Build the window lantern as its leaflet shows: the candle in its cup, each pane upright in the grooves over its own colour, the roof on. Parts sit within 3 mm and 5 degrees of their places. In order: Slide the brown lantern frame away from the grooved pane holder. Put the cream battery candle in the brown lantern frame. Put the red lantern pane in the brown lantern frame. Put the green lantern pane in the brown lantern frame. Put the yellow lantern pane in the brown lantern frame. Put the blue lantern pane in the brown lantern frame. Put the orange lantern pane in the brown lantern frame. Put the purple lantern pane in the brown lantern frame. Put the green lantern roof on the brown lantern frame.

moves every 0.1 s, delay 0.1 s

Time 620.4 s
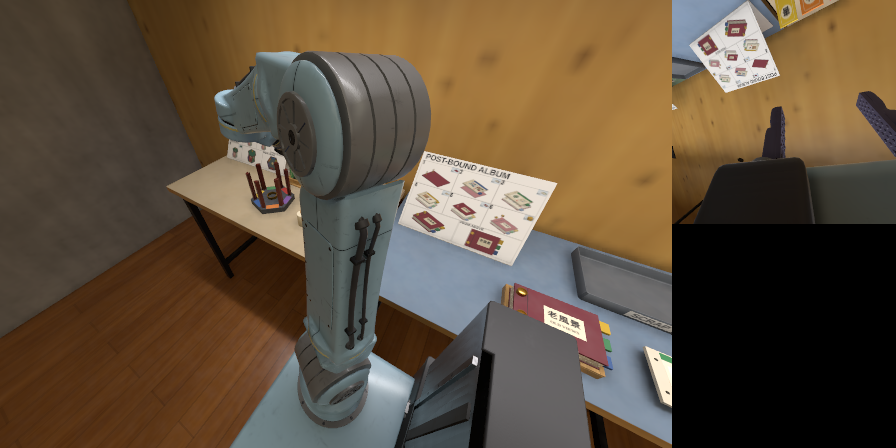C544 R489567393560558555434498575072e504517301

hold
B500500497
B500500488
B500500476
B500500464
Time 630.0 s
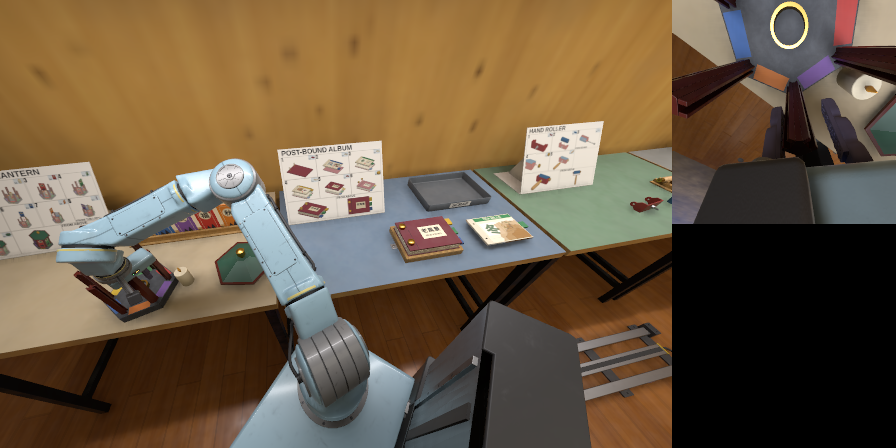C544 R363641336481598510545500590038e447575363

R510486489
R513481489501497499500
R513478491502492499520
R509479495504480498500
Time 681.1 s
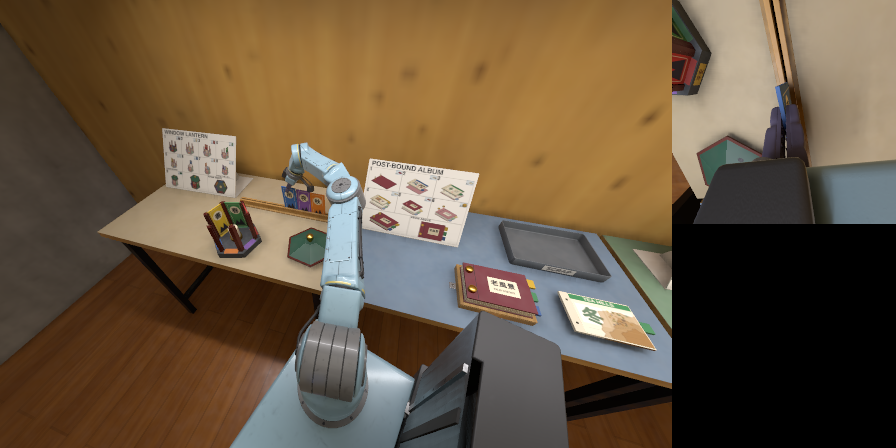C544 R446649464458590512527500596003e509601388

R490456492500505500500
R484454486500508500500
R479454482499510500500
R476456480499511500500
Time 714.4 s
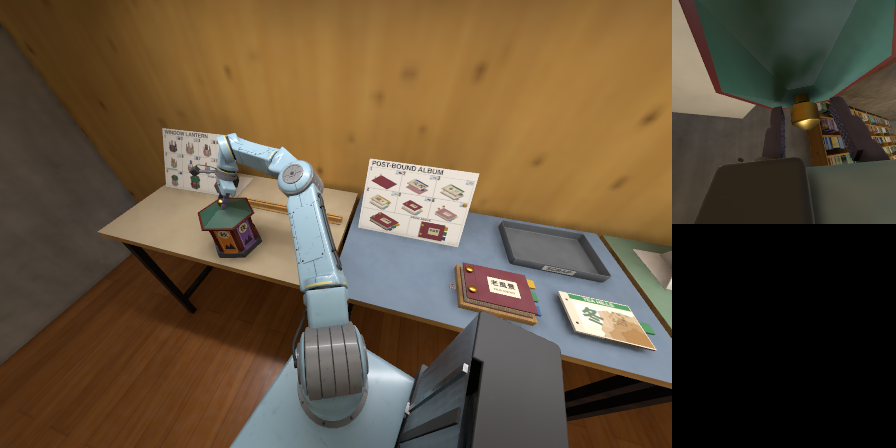C544 R395630421461589476551499414046e479586382

R512458507
R510464506
R507476503
R502490502
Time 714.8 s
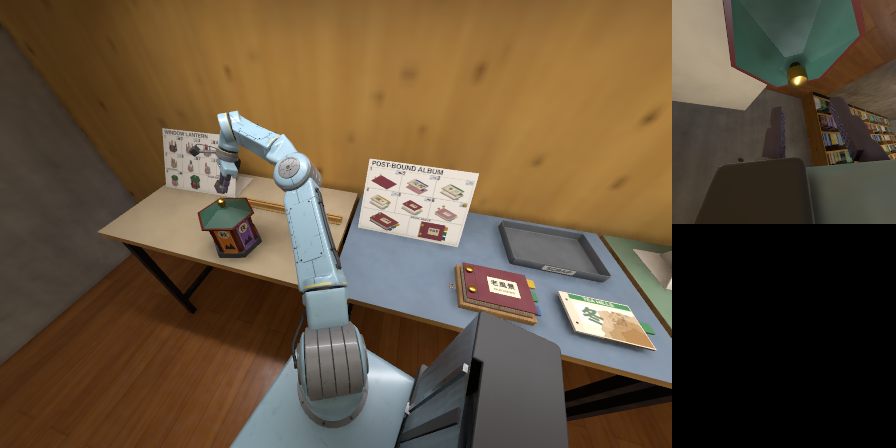C544 R400614424461589476551499414046e477579379

R500498501
hold
hold
hold
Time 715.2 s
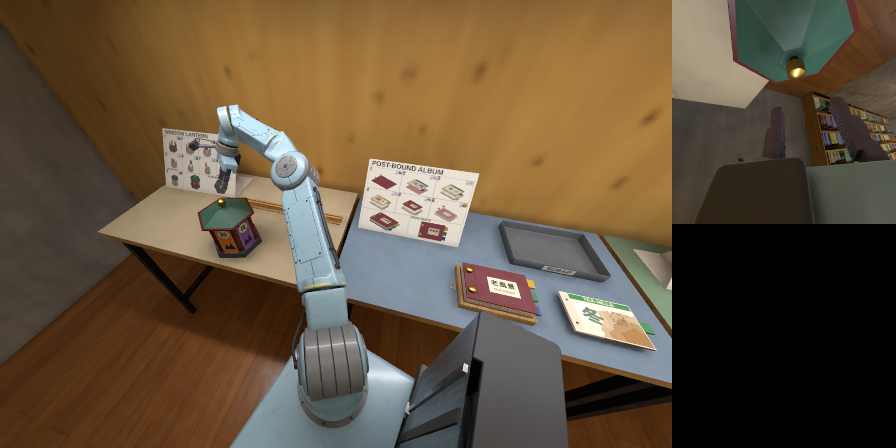C544 R401611425461589476551499414046e477578378

hold
hold
hold
hold
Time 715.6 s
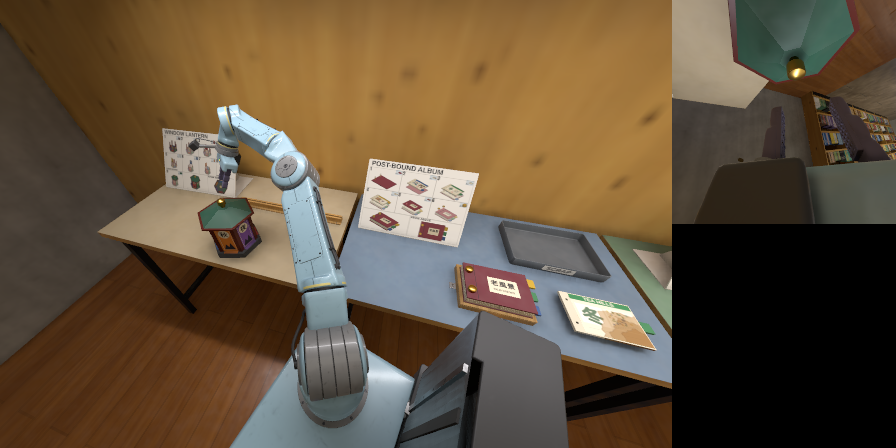C544 R401611425461589476551499414046e477578378

hold
hold
hold
hold
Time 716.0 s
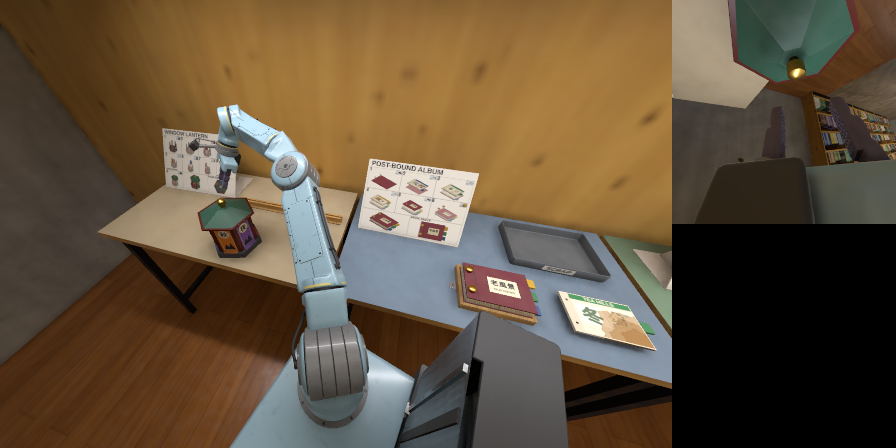C544 R401611425461589476551499414046e477578378

done
